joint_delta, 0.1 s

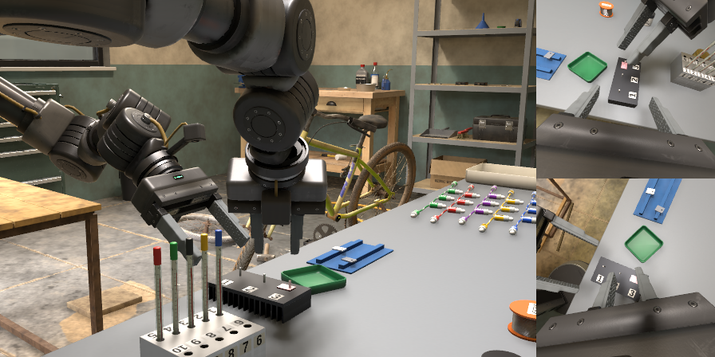R joints 90 47 -99 96 -52 10 -108, 587 -237 84, 18 48 -86, 93 -36 -1, 33. L joints 51 3 -64 96 -46 -49 -104, 527 -168 65, 46 -64 -61, -82 -58 0, 87. Torso joints 686. Camera 346 -905 303, 32 93 -19, 95 -32 0

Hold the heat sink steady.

R484511520546503392652500 L496488476453562522449500
